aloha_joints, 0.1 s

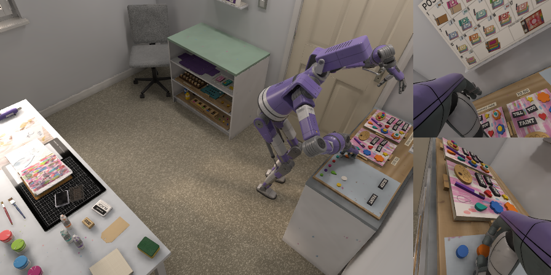R joints 91 56 -98 122 31 -45 50, 428 -110 10, 0 0 -100, 79 61 0, 10, tips 17 28 106, 18 63 107, 7 44 73, -10 40 65. L joints 117 44 -46 118 71 -114 60, 477 162 399, 0 0 -100, -100 0 0, 96, tips 15 12 123, 21 -106 124, 4 -106 125, -13 -107 122. Torso joints 397. Base. Camera 321 -1618 1440, -37 59 -72, 84 54 1
[2.041, 0.763, -0.809, 2.066, 1.242, -1.997, 1.045, 1.00, 0.015, 0.012, 0.123, 0.021, -0.106, 0.124, 0.004, -0.106, 0.125, -0.013, -0.107, 0.122, 1.595, 0.977, -1.715, 2.128, 0.536, -0.780, 0.868, 0.11, 0.017, 0.028, 0.106, 0.018, 0.063, 0.107, 0.007, 0.044, 0.073, -0.010, 0.040, 0.065, 0.397, 0.000, 0.000, 0.000]

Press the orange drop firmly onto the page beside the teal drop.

[2.042, 0.763, -0.809, 2.065, 1.241, -1.997, 1.045, 1.00, 0.015, 0.012, 0.123, 0.021, -0.106, 0.124, 0.004, -0.106, 0.125, -0.013, -0.107, 0.122, 1.594, 0.976, -1.717, 2.126, 0.536, -0.781, 0.868, 0.00, 0.017, 0.031, 0.105, 0.018, 0.060, 0.106, 0.007, 0.043, 0.071, -0.010, 0.040, 0.063, 0.397, 0.000, 0.000, 0.000]
